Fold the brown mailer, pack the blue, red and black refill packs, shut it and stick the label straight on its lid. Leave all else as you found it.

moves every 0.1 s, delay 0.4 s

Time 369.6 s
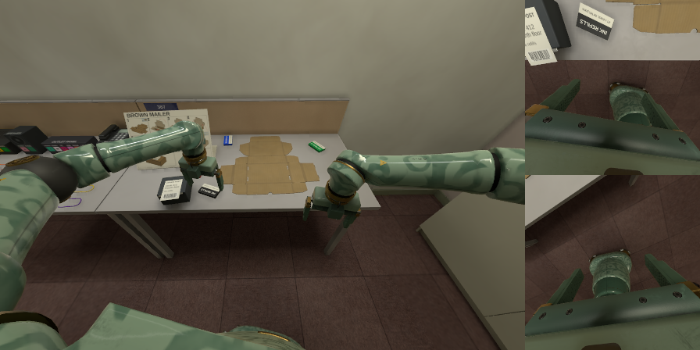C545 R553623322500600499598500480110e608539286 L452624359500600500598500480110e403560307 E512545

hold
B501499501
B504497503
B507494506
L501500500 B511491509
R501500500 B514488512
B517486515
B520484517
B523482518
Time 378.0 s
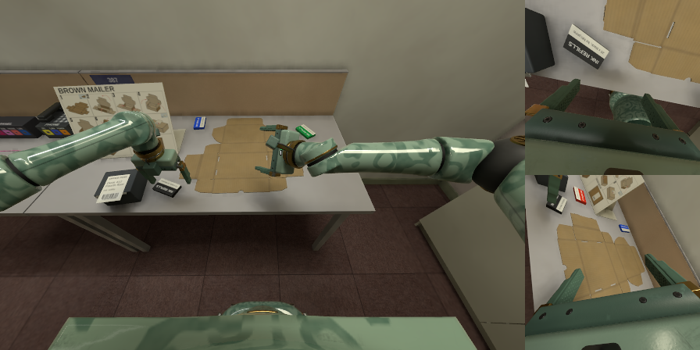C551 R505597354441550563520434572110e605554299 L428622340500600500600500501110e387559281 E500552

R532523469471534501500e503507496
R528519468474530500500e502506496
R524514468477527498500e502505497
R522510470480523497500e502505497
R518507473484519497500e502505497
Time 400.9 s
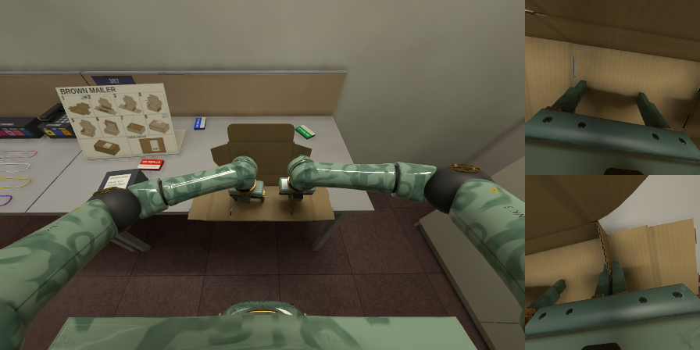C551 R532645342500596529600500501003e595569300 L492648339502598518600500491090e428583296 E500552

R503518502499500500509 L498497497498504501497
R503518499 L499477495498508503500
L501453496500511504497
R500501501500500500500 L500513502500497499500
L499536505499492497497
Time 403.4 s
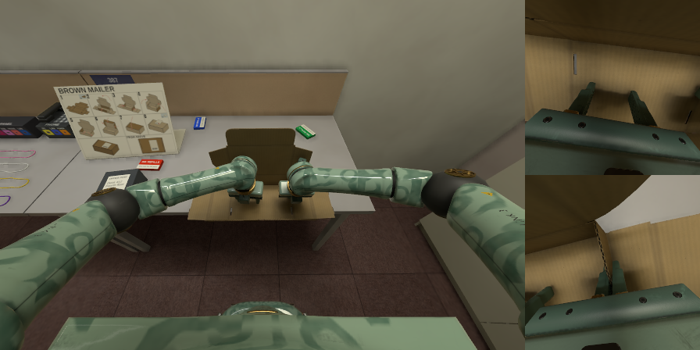C551 R532648342499595532600500501003e595571298 L492648337502599517600500490060e428583294 E500552

hold
R500502499 L500494499500501501497
R500504499 L501478498501504502500
R500507500 L502460497501509503497
R500509500 L502447496500515504500
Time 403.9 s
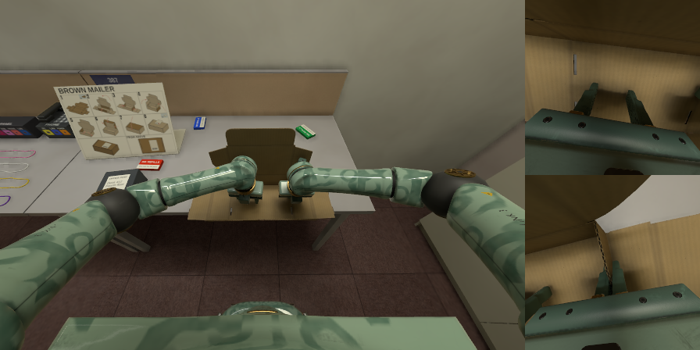C551 R532648342499595532600500501003e595571298 L492648337502599517600500490051e428583294 E500552

R500511500 L503443497500521505500
L502447500500529507500
L502453501500535508500
R501511499500500500500 L502456502500537508500
L502459503500537508500
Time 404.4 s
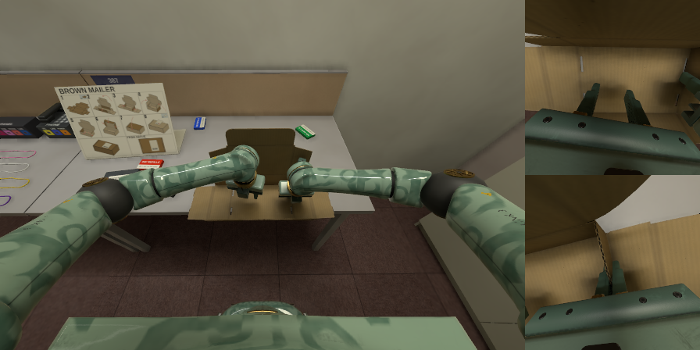C551 R532648343499595533600500502003e595572298 L492633336500598518597504478045e426577298 E500552

L501460503500537508500
L502457504500537508500
R500511500 L502453508499536507500
L503449513497532506500
L503446520494525504500e514467508
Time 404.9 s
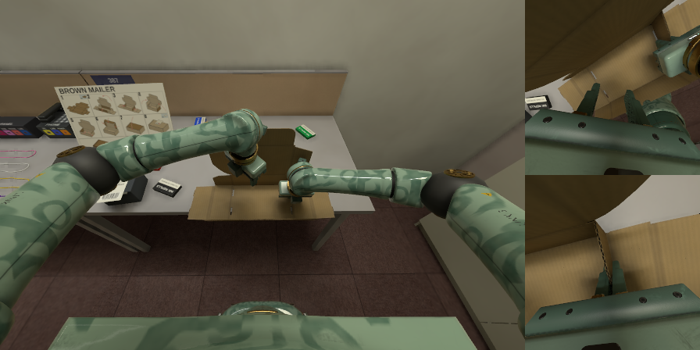C551 R532648342499595533600500501003e595572298 L493608336499598520567515427045e425562305 E500552

L503451528491517502500e522469508
L502466538488511501500e531475507
L502488539488506501500e534487504
L501514527492502500500e524506502
L499531513497500500500e510521500
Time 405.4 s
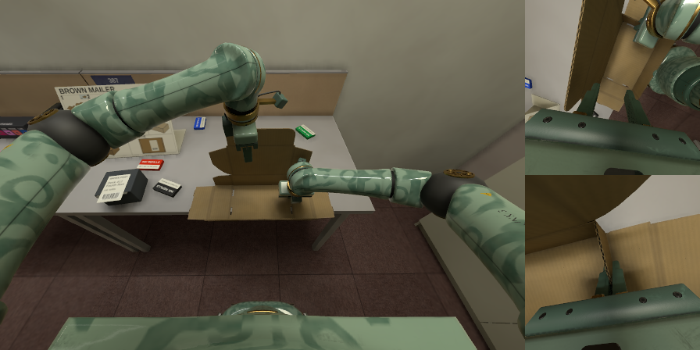C551 R532648343499594533600500502003e595572298 L494583341500599516513516402045e429546309 E500552

L499537505
L500530502
L500517501
hold
hold
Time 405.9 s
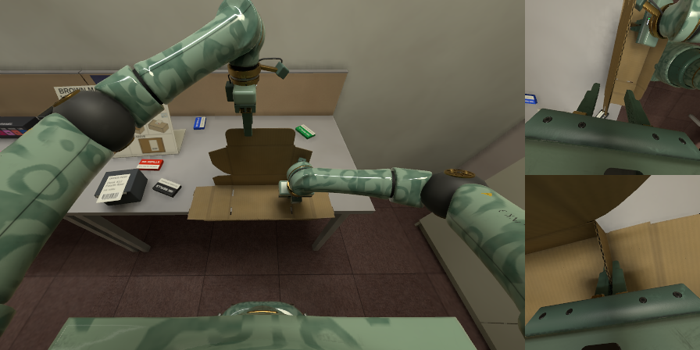C551 R532647342499594533600500501003e595572298 L495580355500600500501500400045e441543311 E500552

hold
hold
L500501502
L500501503
hold
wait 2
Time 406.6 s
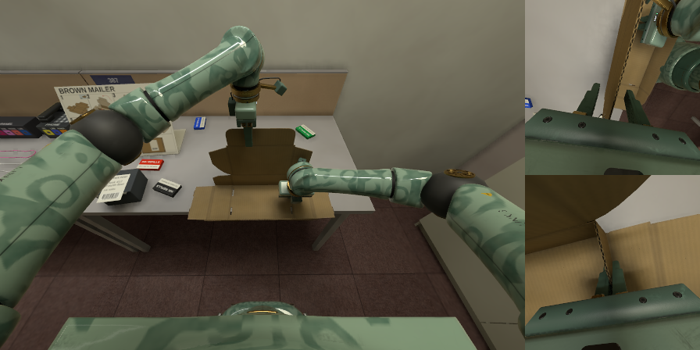C551 R532648342499594533600500501003e595572298 L495588355500600501502501400045e441549310 E500552

L500501501500500500460
L500501501500500500460
L500501502500500500460
L500500502499500500485
hold
L500500501500500500500
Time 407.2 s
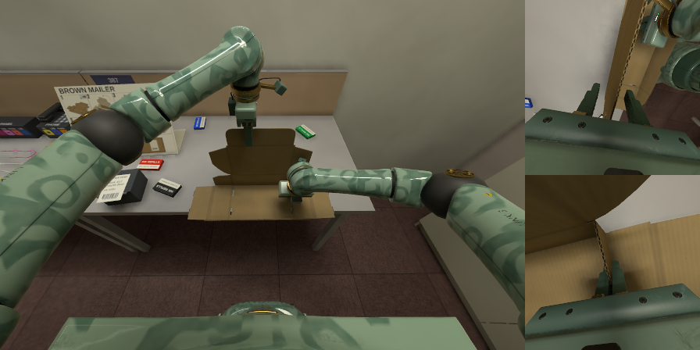C551 R532648343499594533600500501003e595572298 L495588356500600501502501400030e441549310 E500552

hold
hold
L500501505503500500500
L500503516513500500500
L499506524523500501500
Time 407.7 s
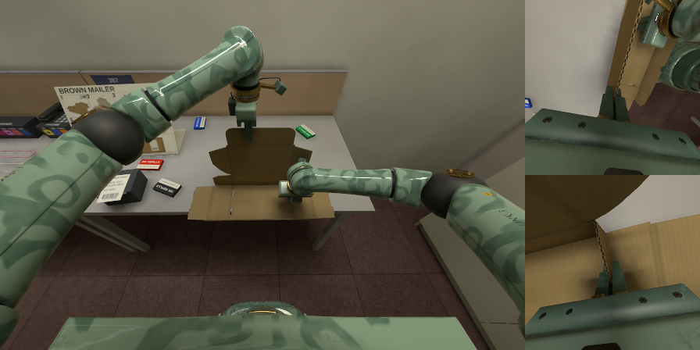C551 R532648342499594533600500502003e595572298 L495588356500600501502501400002e441549310 E500552

L499510525531500501500
L499513523535500501500
L499514519536500501500
L498515516536500501500
L498515512535499502500
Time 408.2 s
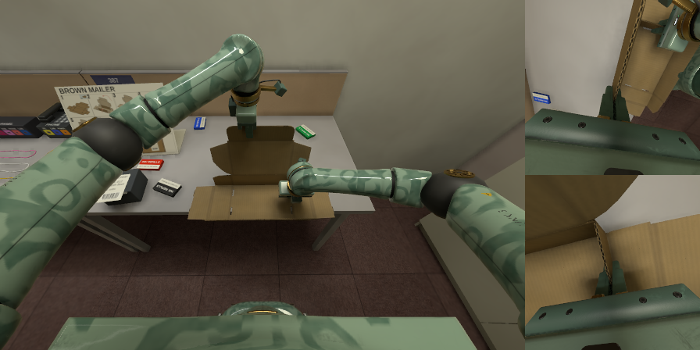C551 R532648343499594533600500501003e595572298 L495588362500598522502522402002e439552310 E500552

L498515510535499502500
L498514508532498502500
L498513507531498502500
L498511506530498501500
L498510505529498501500
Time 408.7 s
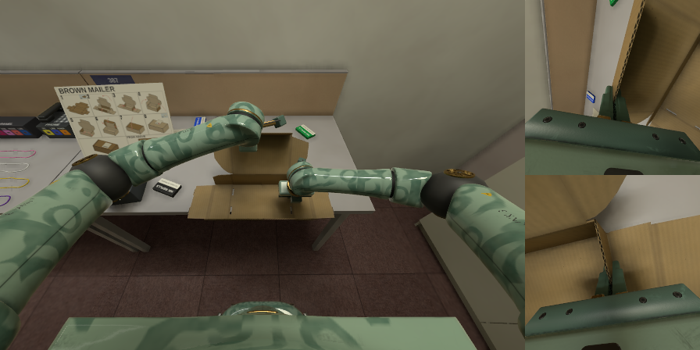C551 R532648343499594533600500502003e595572298 L495594369500563577501577437002e429568303 E500552

L498508504524498501500
L498504501514498501500
L498496495496498501500e499498501
L499489489478498501500e493490504
L499485482468498500500e495490505
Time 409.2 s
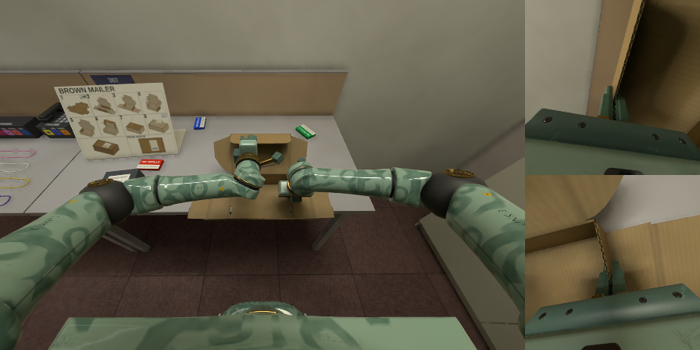C551 R532648343499594533600500502003e595572298 L495599371500513599501599487002e427579297 E500552

L500484477466499500500e501494504
L501486475470500500500e507497504
L501490479477501500500
L501496488488501500500
L501499496
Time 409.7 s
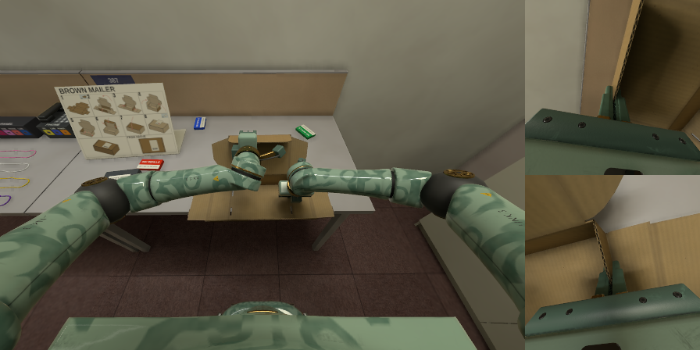C551 R532648343499594533600500502003e595572298 L495595365498538593501593462002e426578297 E500552

hold
hold
hold
hold
L501501500
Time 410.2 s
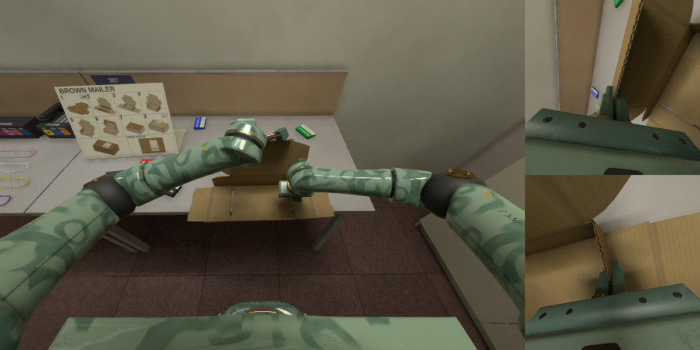C551 R532648343499594533600500502003e595572298 L495590358498561579502579439002e429577298 E500552

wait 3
R501511498499501500490 L501501501499501501540
L501501501499501501540
L501501501500501500540
L500500501500501500538
L500500501
hold
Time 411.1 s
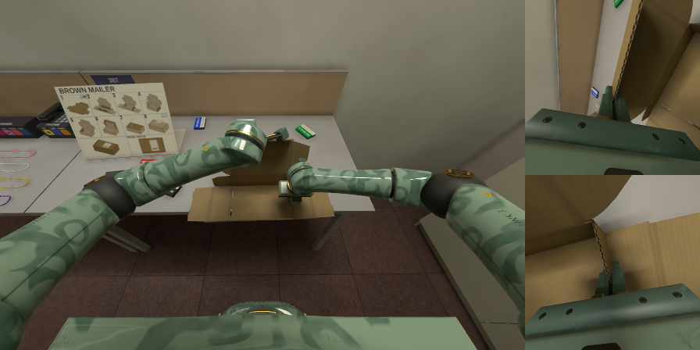C551 R532648343499594533600500502003e595572298 L495591357498561579502579439017e429577298 E500552

L498498496
L491490486
L482485477498496496500
L472489475493489488500
L465498477488483481500
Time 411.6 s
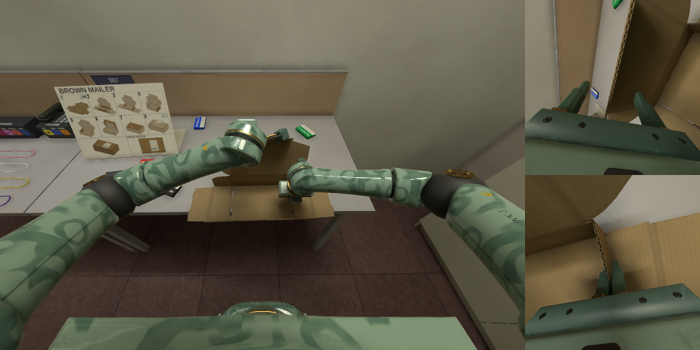C551 R532648343499594533600500502002e595572298 L495591357499562579501579438080e428577298 E500552

L461506482485480476500e478514482
L461511486484478474500
L462514489483476474500
L464517492483475475500
L465522498483474476500
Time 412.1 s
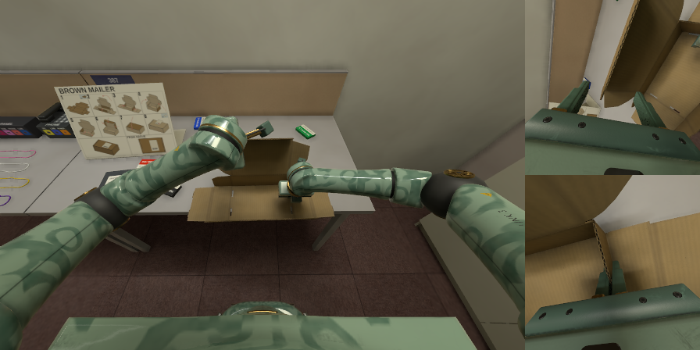C551 R532648343499594533600500502002e595572298 L484586347499568573521572433080e423583293 E500552

L466529505484474477500
L467537512484472479500e489513477
L469541517483472481500e497514482
L471544521483472481500
L473546524484472482500
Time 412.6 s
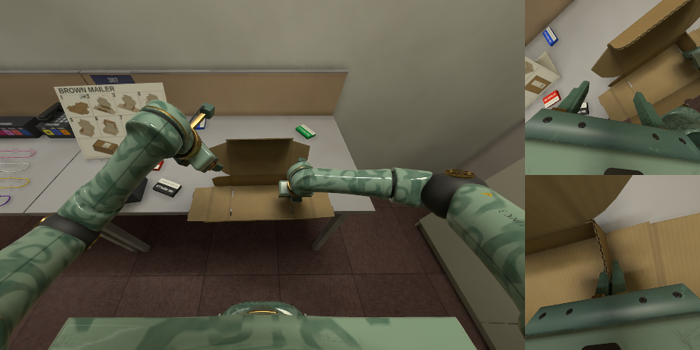C551 R532648343499594533600500502002e595572298 L465593341508585552573530439080e409586283 E500552

L478548527487476485500
L487550529490482489500
L500550528495490495500
L510544519
L513535498
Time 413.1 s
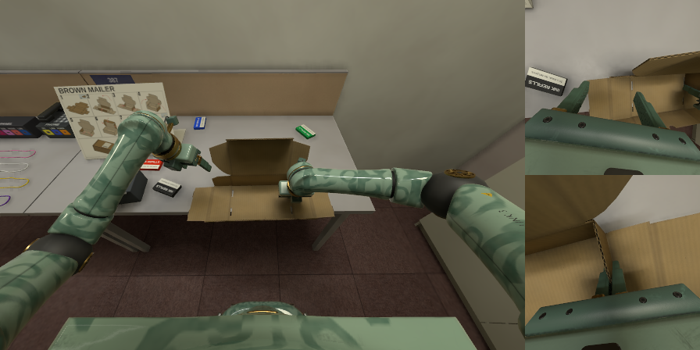C551 R532648343499594533600500502002e595572298 L449615350520593531597485482080e407592274 E500552

L514525476
L516513461e496519467
L521505460
L532502468
L543502481
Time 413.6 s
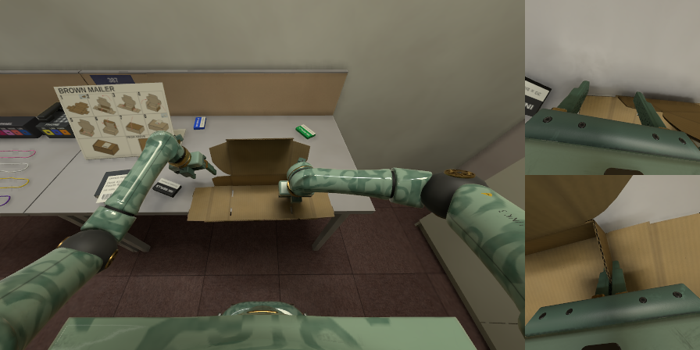C551 R532648342499594533600500502002e595572298 L448638359525593526597474501080e416597276 E500552

L548501498
L544500513
L533499522
L517498518
L495495497
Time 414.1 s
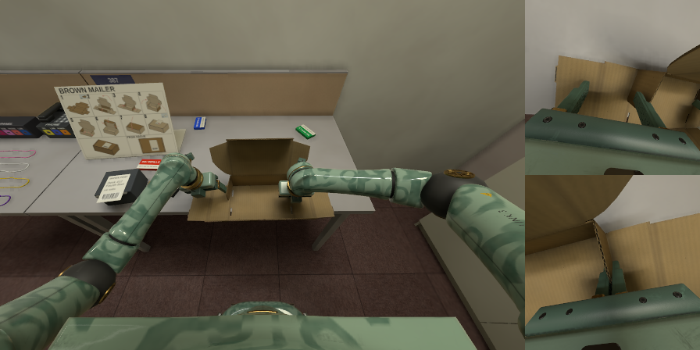C551 R532648343499594533600500502002e595572298 L462642342524593527597475501080e418604264 E500552

L476491477
L461484470
L458478473
L463476476
L473480480
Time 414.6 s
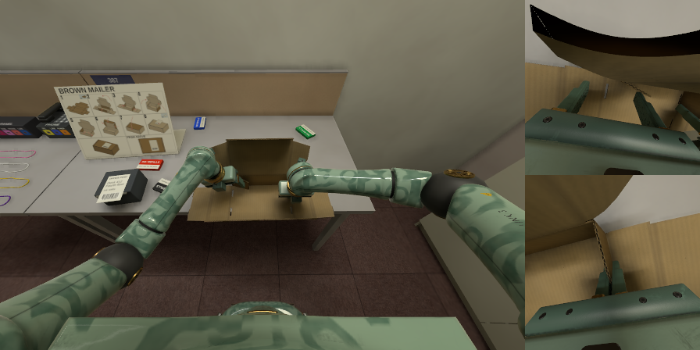C551 R532648342499594533600500502002e595572298 L475641347524593527597475500080e427604271 E500552

L486489489
hold
hold
hold
hold
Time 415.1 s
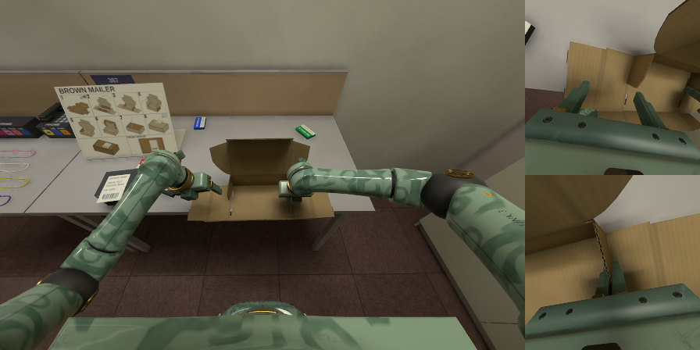C551 R532648343499594533600500502002e595572298 L457630334524593527597475500080e409602260 E500552

hold
L499500501
hold
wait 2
L495500486e494502486
L490500469e485501472
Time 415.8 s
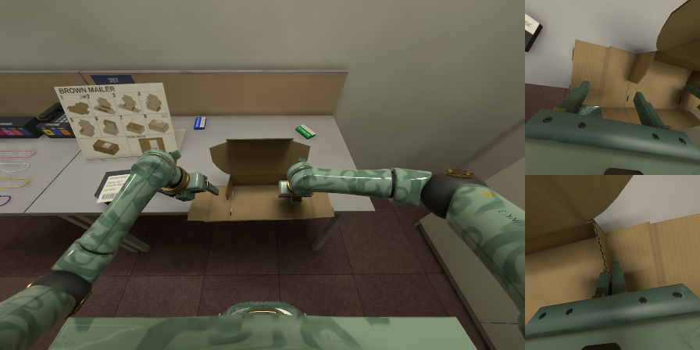C551 R532648343499594533600500502002e595572298 L456630333524593527597475500080e408602259 E500552

L486500455e477498460
L485501448e473494453
L487507445499501500500e477492446
L492515449e486494446
L500528468
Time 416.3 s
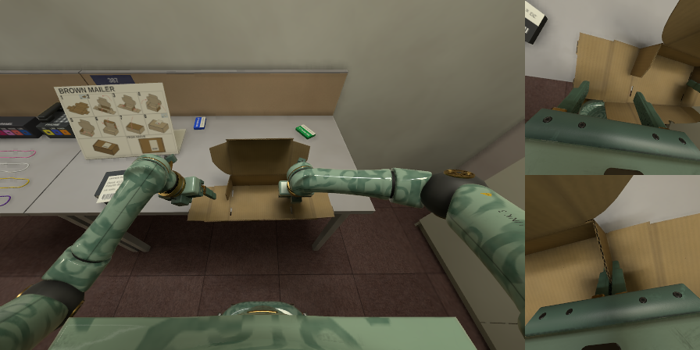C551 R532648343499594533600500502002e595572298 L454629327524593527597475500080e405602254 E500552

L506537490
L508529517
L507512536
L508496544e516509541
L512487543e518507543
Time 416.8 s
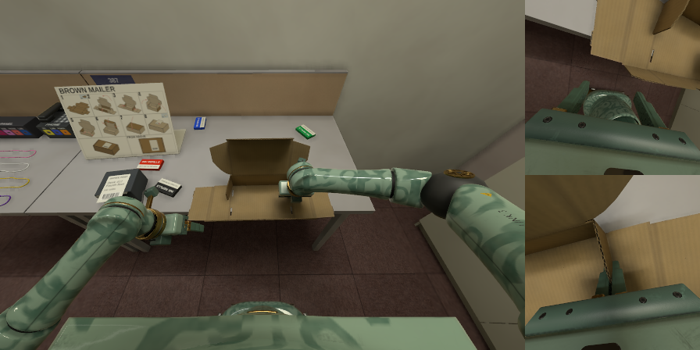C551 R532648343499594533600500502002e595572298 L449635302525593527597474499080e397600229 E500552

L524485536
L534488529
L542494514
L544500500
L538505489
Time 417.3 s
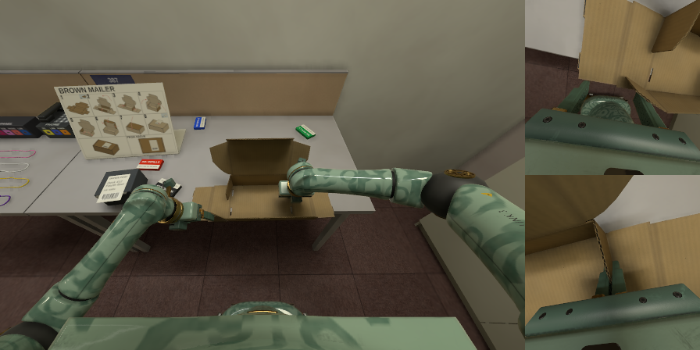C551 R532648343499594533600501502002e595572298 L453641317525593526597475499080e406605242 E500552

L527505486
L503498496
L480488509e490495503
L460485512
L451489505501501501500
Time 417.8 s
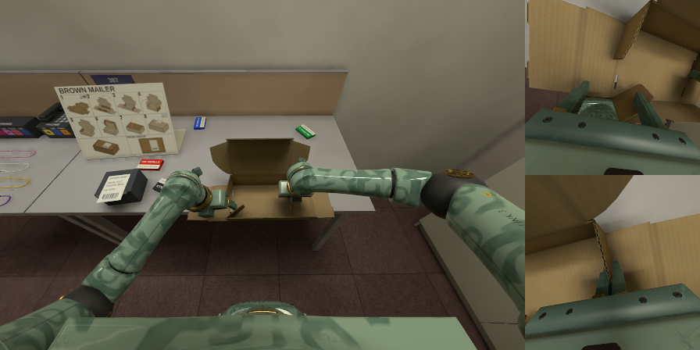C551 R532648343499594533600500502002e595572298 L473638323524593526597475500080e419609253 E500552

L456497492505508507500
L469503482509515513500
L489507476512522519500
L506508474514525522500
L515508473515526523500
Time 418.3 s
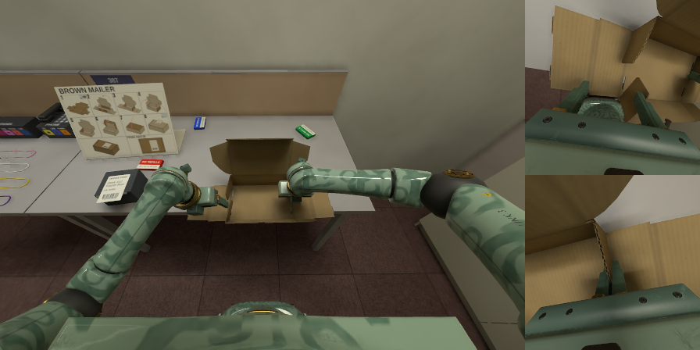C551 R532648343499594533600500502002e595572298 L462634324524593527597475499080e412606252 E500552

L516508473515526523500
L514510474514526523500
L509513477514527523500
L499519484513527524500
L487525490512527524500
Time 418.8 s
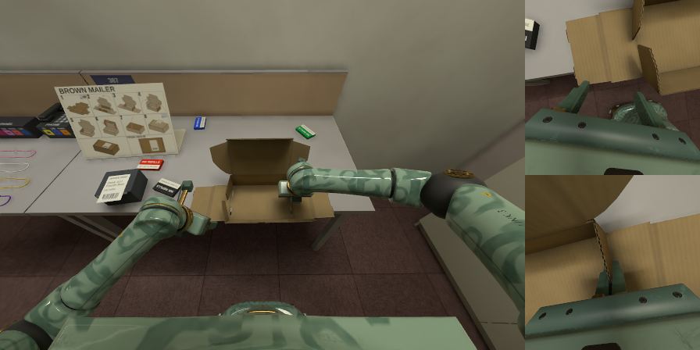C551 R532648343499594533600500502002e595572298 L457637312507591542591511461080e404604240 E500552

L480530495511527524500
L477531497511527524500
L480527499509523520500
L484522499507519516500
L491512500504511509500
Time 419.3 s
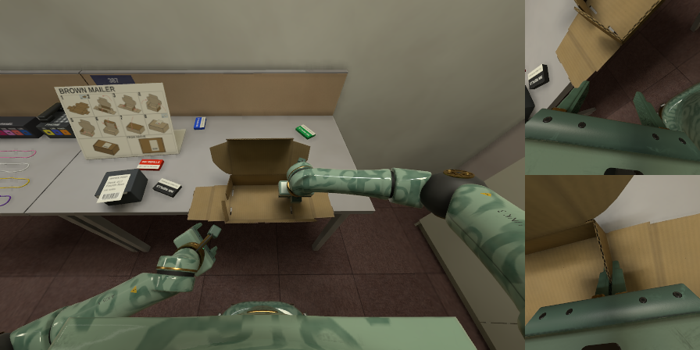C551 R532648343499594533600500502002e595572298 L459645301496578562549556433080e397600235 E500552

L496505500
hold
hold
L501510510501500500500
L501519519503500500500
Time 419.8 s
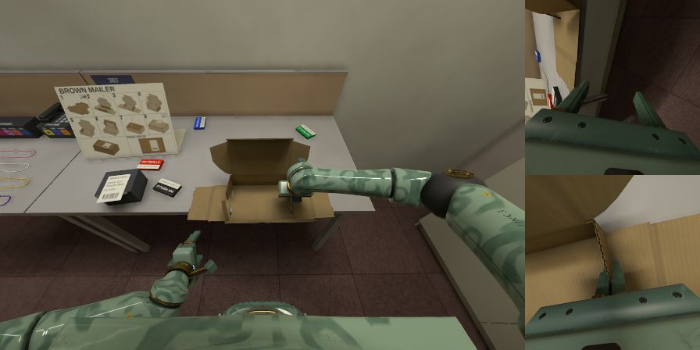C551 R532648343499594533600500502002e595572298 L450658299498567574502574433080e389592236 E500552

L501517527e510509516
L500508529501500500500e506504518
L500494523
L500483514
L500475506
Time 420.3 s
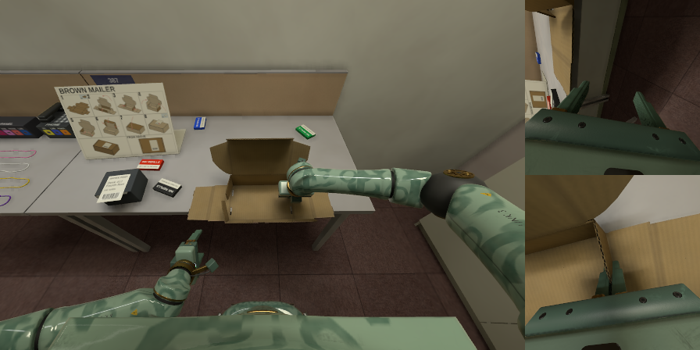C551 R532648343499594533600500502002e595572298 L450662303498565576502576435080e391594238 E500552

L501471503
L505467501499500500500
R502512498 L511465501499500500500
L516464502499500500500e503502507
L522464502499500500500e509507508
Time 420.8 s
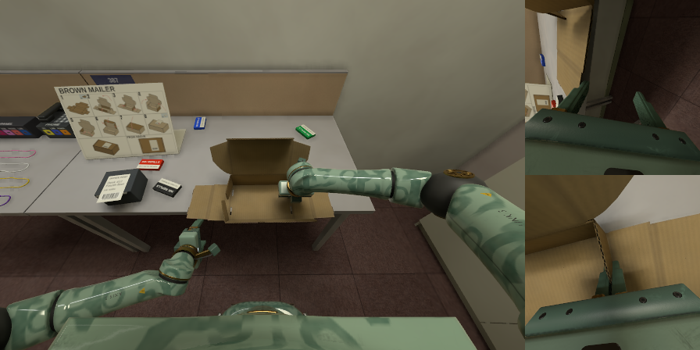C551 R532648343499594533600501501002e595572298 L450658312498564577502577436080e390593243 E500552

L527465502e516513508
L530471499499500500500
L531476501499500500500
L533479502
L532484503500500500500
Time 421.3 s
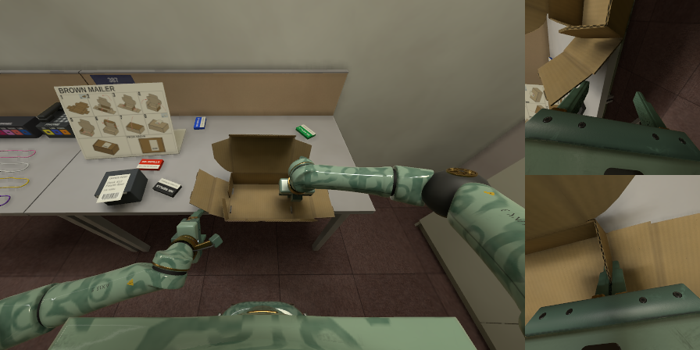C551 R532647343498594534600502500002e596572297 L456641312498567574502574433080e391593245 E500552

L530490505499500500500
L522496513498500500500
L514498522497501500500e517503519
L510501527497501500500e512499523
L509504528496500500500e512498522
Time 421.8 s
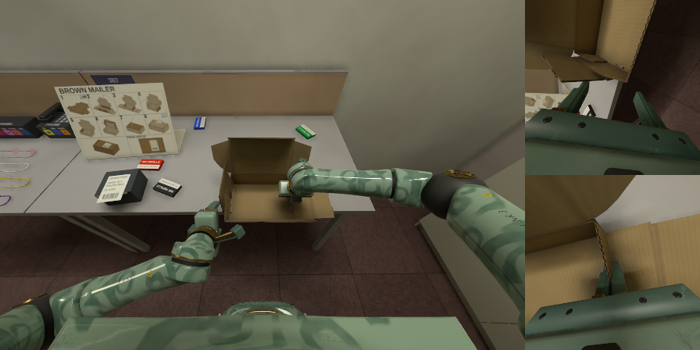C551 R532648343499594534600501501002e595572298 L471628313498568573502573432080e406604249 E500552

L511507523492500499500
L512510517487500499500
L512511511484500499500
L511511507482501500500
L510512505482501499500
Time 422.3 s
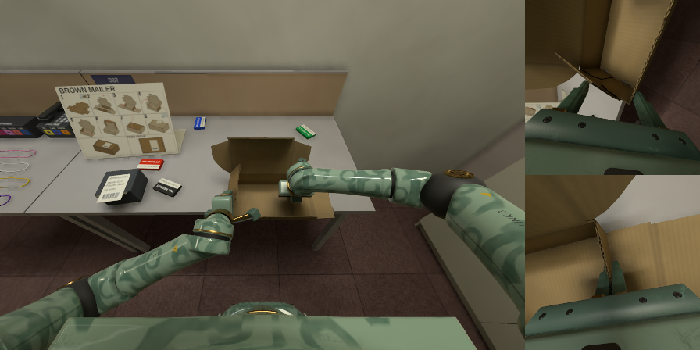C551 R532648343500594534600500500002e595572298 L479627322498571570502570429080e416607257 E500552

L508511505483500499500
L506511504483500499500
L504511503483501500500
L499510499486510503500
L494508495490521506500
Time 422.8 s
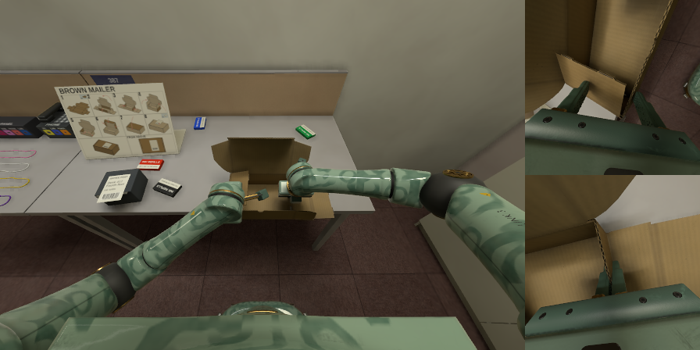C551 R532648343500594534600500500002e595572298 L484632327499588548502548412080e428608264 E500552

L490506491493529507500
L488504490495532509500
L487503493496532511500
L486502496497532513500
L487501500497532513500
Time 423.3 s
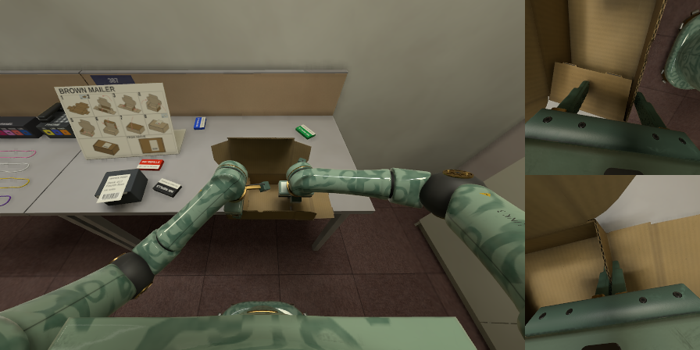C551 R532648343500594534600500500002e595572298 L485636327499597525487525404080e434607269 E500552

L488501504497532514500
L489500508497531514500
L489500510496532515500
L490499512495531515500e501491513
L491498512495530516500
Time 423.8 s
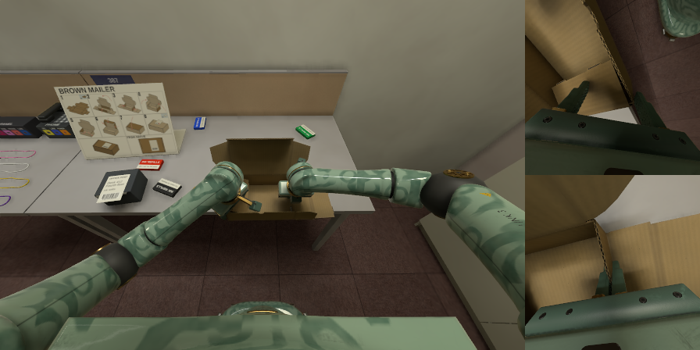C551 R532648343499594534600500502002e595572298 L479636325494597521433512427080e426603273 E500552

L492498511496526515500
L493499510497521512500
L495500507498513508500
hold
hold
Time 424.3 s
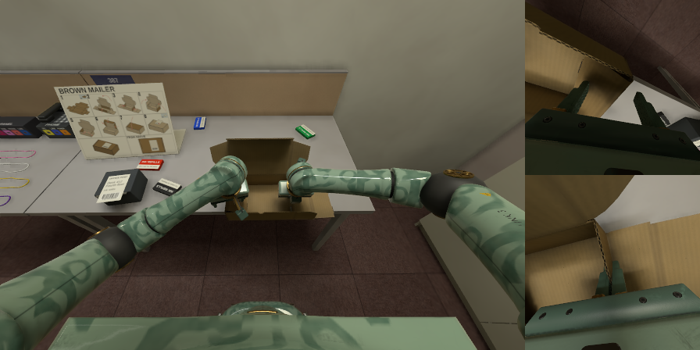C551 R532648343499594534600500501002e595572298 L475635329482596522404487474080e425597280 E500552

hold
L497504501501500501460
L498506500500500501460
L500508500500500501460
L499507500500500501460
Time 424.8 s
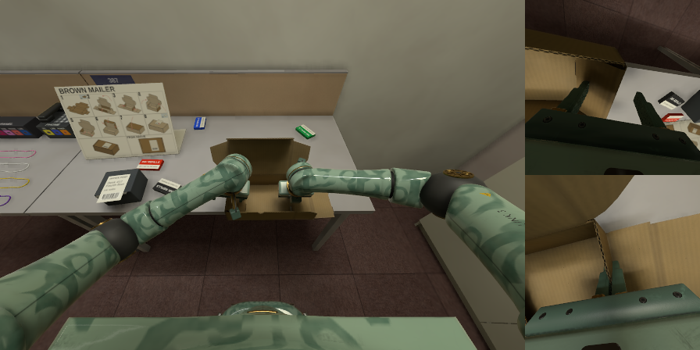C551 R532648343499594534600500501002e595572298 L474634332476594523403476495080e426595283 E500552

L499505500500500501462
L497504501500500501500
L497505500500500500500
L497505500500500498500
L498506500499501497500
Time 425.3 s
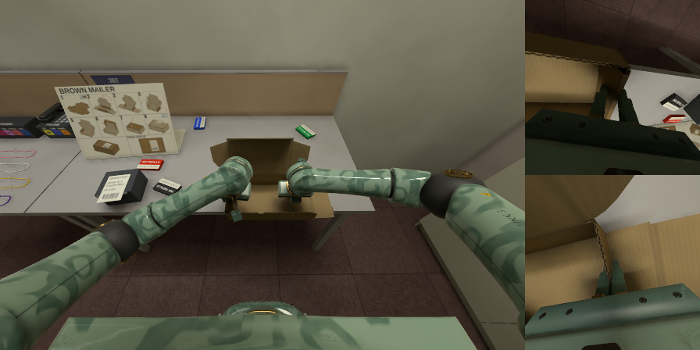C551 R532648343499594534600500501002e595572298 L475636331477594524403478496019e427596283 E500552

L499506500499501497500
L499506500499501497500
L499506500499501496500
L499506500499501495500
L499506500499501495500
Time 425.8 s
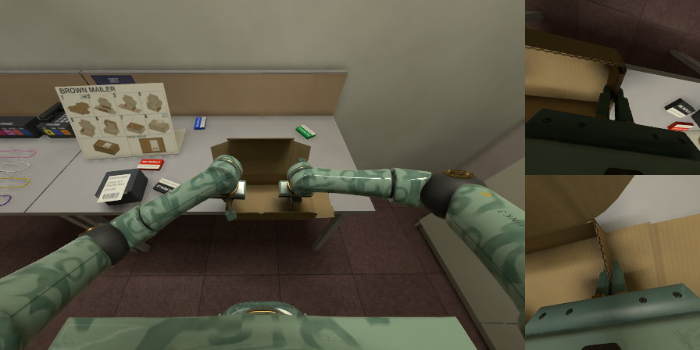C551 R532648343499594534600500501002e595572298 L475636332488596525401489496009e422596281 E500552

L499506500499500497500
hold
hold
L499510500499500499507
L499513500
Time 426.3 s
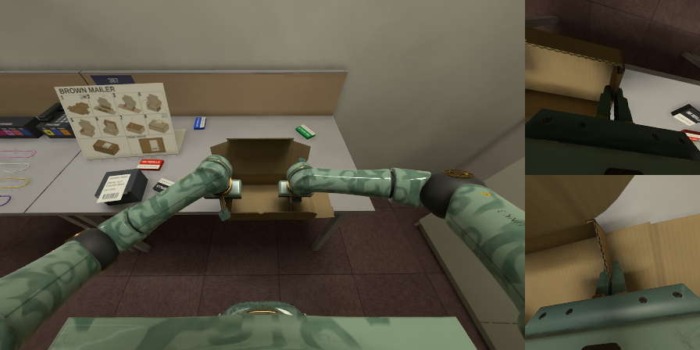C551 R532648343499594534600500501002e595572298 L475636331499597525400499498007e417596278 E500552

L499517500
L498520500499500500507
L498524500
L498526500498500500507
L498527500
hold
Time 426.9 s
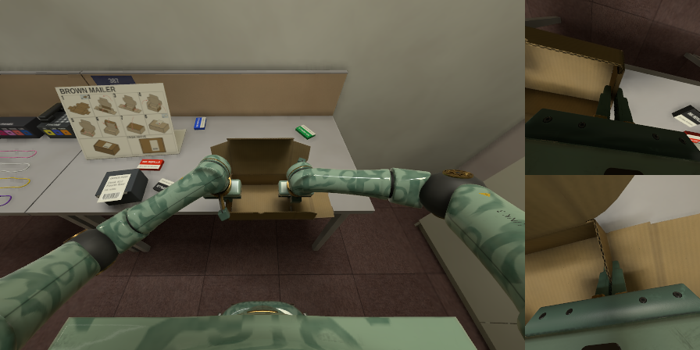C551 R532648343499594534600500501002e595572299 L475636332500597525400500499008e417596278 E500552

hold
hold
L499521500497499501504
L499518499
L500514499497500500500
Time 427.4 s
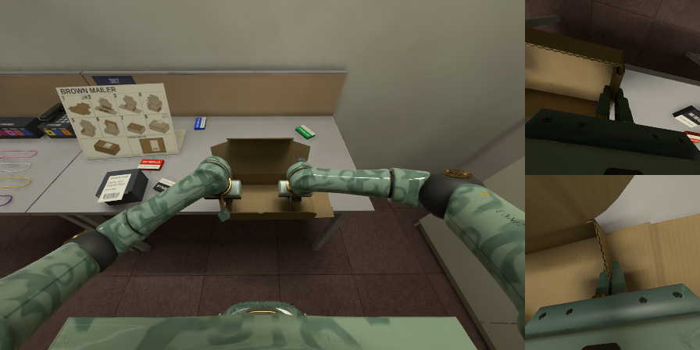C551 R532648344499594534600500501002e594572299 L475636332500596527400500499009e417596278 E500552

L500510499
hold
L500510499497500500500
L500510499497499503500
L499510499497499506500
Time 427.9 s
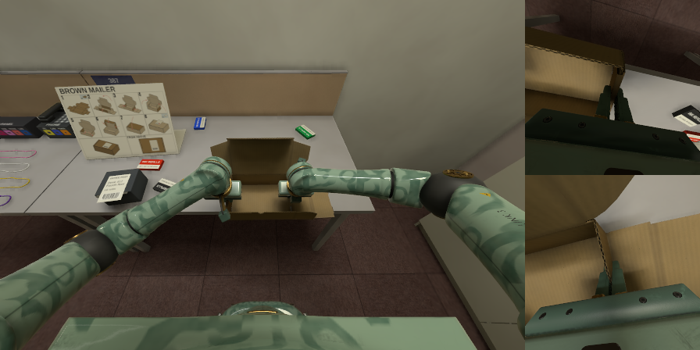C551 R532648343499594534600500501002e595572299 L475636332499596527400500499008e417596278 E500552

L499510499497499508500
L498511499497498510500
L498511499497498511500
L498511499497498511500
L498511499498498512504e517504503
